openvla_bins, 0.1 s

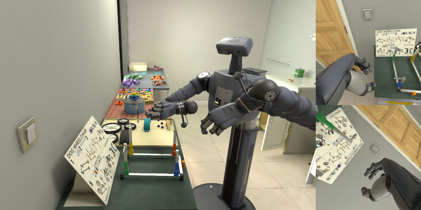R -45 35 1061, -94 -14 31, -34 34 -88, 28, tips 15 25 124, 24 69 125, 6 68 125, -10 40 66, -21 39 59. L 190 85 749, -20 65 73, 92 -13 37, 28, tips 15 -25 125, 24 -69 126, 6 -68 125, -10 -40 66, -21 -39 59. Base. Camera 1523, 1 -94 -35

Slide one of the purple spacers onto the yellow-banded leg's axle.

128 128 128 128 128 128 75 128 128 128 128 128 128 128 128 128 128 128 128 128 128 128 128 128 128 128 128 128 75 128 128 128 128 128 128 128 128 128 128 128 128 128 128 128 135 128 120
